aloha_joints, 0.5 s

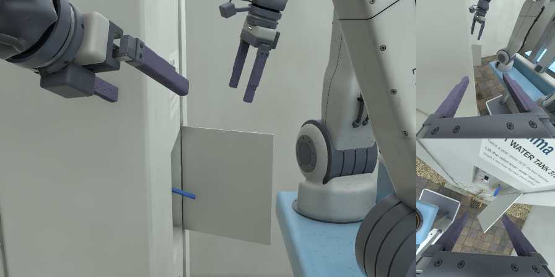R joints 70 -17 119 13 67 87, 424 -429 1280, 27 -13 -96, 30 -93 21, 80. L joints 10 10 103 51 109 61, 553 53 1347, -39 -82 -43, -92 37 14, 80. Torso joints 812. Camera 468 572 1419, 3 -97 -24, -100 -3 -1
[0.177, 0.172, 1.791, 0.889, 1.902, 1.068, 1.00, 1.216, -0.305, 2.079, 0.227, 1.161, 1.520, 1.00, 0.812]

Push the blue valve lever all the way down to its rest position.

[0.177, 0.171, 1.787, 0.891, 1.906, 1.073, 1.00, 1.216, -0.297, 2.143, 0.235, 1.091, 1.502, 1.00, 0.831]
